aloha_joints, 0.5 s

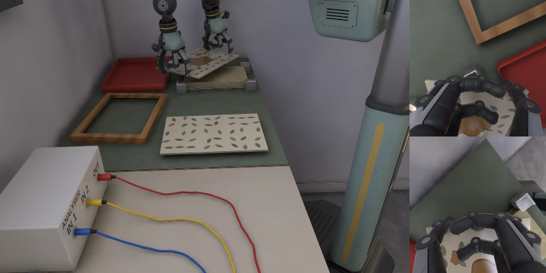R joints 107 -4 -131 73 -68 25 -20, 579 -62 81, 0 -23 -97, -100 -6 2, 90, tips 0 -54 145, 23 -22 97, 0 53 147, -23 -22 97. L joints 101 39 -113 92 -71 11 -31, 557 229 81, -2 -6 -100, 100 10 -2, 90, tips 0 55 145, 23 22 98, 0 -52 147, -23 22 98. Torso joints 759. Base. Camera -257 1030 497, 56 -65 -52, -77 -63 -4
[1.757, 0.674, -1.973, 1.612, -1.240, 0.185, -0.538, 0.71, 0.000, 0.055, 0.145, 0.023, 0.022, 0.098, 0.000, -0.052, 0.147, -0.023, 0.022, 0.098, 1.872, -0.073, -2.284, 1.274, -1.183, 0.442, -0.344, 0.71, 0.000, -0.054, 0.145, 0.023, -0.022, 0.097, 0.000, 0.053, 0.147, -0.023, -0.022, 0.097, 0.759, 0.000, 0.000, 0.000]

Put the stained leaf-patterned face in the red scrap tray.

[1.757, 0.667, -1.964, 1.620, -1.231, 0.191, -0.530, 0.71, 0.000, 0.054, 0.145, 0.023, 0.021, 0.097, 0.000, -0.053, 0.147, -0.023, 0.021, 0.097, 1.875, -0.082, -2.268, 1.274, -1.179, 0.447, -0.329, 0.71, 0.000, -0.054, 0.144, 0.023, -0.022, 0.097, 0.000, 0.053, 0.147, -0.023, -0.022, 0.097, 0.759, 0.096, -0.005, 0.247]
